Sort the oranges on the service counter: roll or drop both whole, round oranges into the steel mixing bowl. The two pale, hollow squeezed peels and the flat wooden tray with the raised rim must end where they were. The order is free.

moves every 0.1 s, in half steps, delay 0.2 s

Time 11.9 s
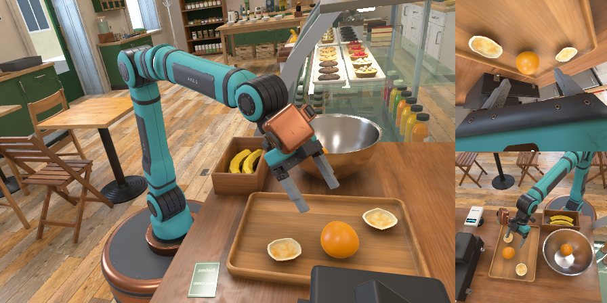C527 R536600378539580455576499565090

hold
hold
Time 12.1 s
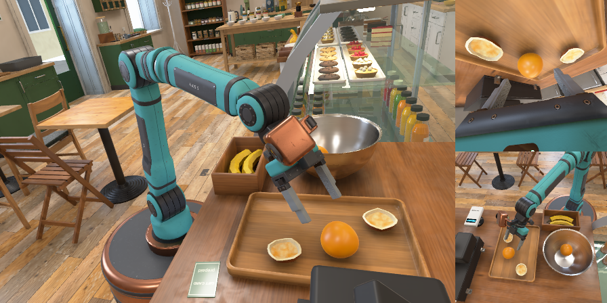C527 R536603376539580454577499564090

hold
hold
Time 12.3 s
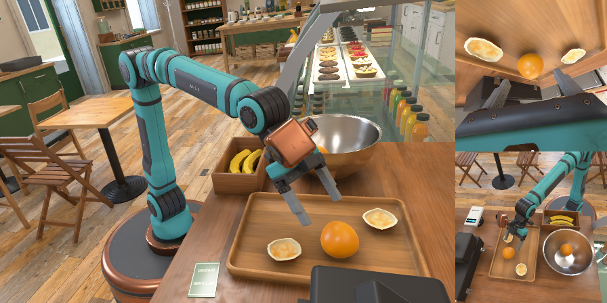C527 R536604376539580454577499564090

hold
R498496504
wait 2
R508514493
R516534481499500502495
R527556469
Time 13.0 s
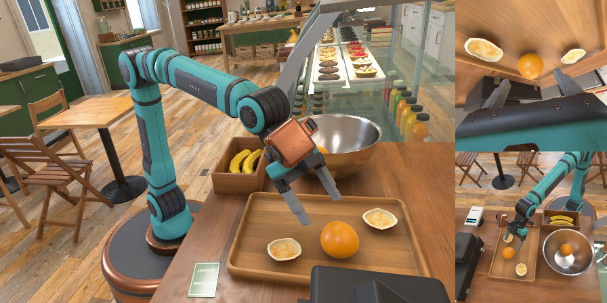C527 R536604376539580454577499564090

R532566462499500502495
R531562464
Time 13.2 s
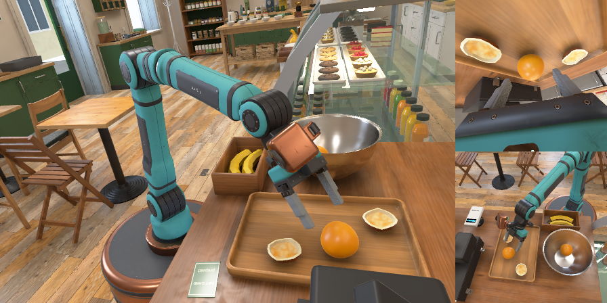C527 R538607375539580454577500564085

R526552470
R518538478
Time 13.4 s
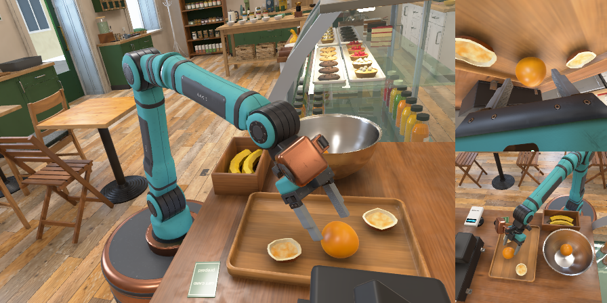C527 R541612371538580454577500564080

R512524486
R506514492
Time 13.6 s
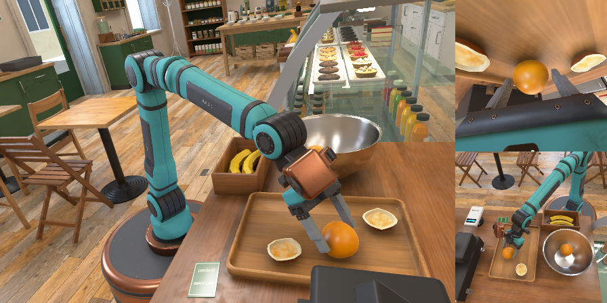C527 R543617369538580454577500564080

hold
hold
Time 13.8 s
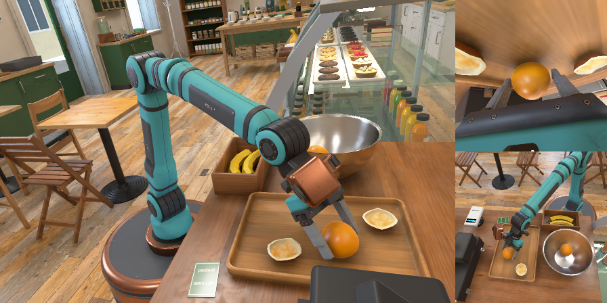C527 R544619367538580454577500564080

R498496504500500500495
hold
